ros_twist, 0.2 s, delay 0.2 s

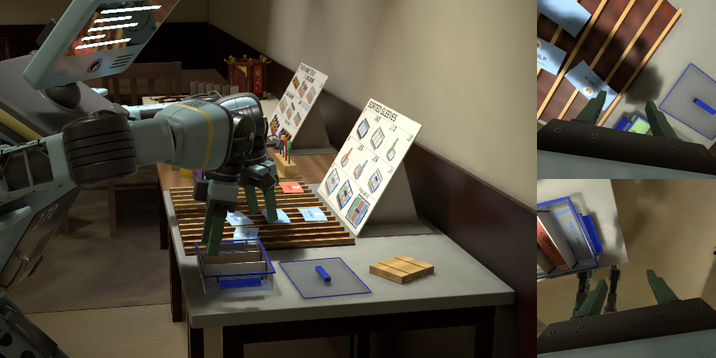R 469 -138 136, -17 -8 -98, 35 -94 2, 68. L 506 219 90, 16 11 -98, 66 -75 3, 68. Base. Camera 807 -1562 625, -16 96 -25, 99 16 0

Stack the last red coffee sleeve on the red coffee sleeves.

right_twist: {linear: {x: 0.000, y: 0.000, z: 0.000}, angular: {x: 0.00, y: 0.00, z: 0.00}}
right_gripper: {position: 0.068}
left_twist: {linear: {x: -0.005, y: 0.277, z: 0.000}, angular: {x: -0.01, y: 0.02, z: 0.62}}
left_gripper: {position: 0.068}
cmd_vel: {linear: {x: 0.000, y: 0.000}, angular: {z: 0.00}}
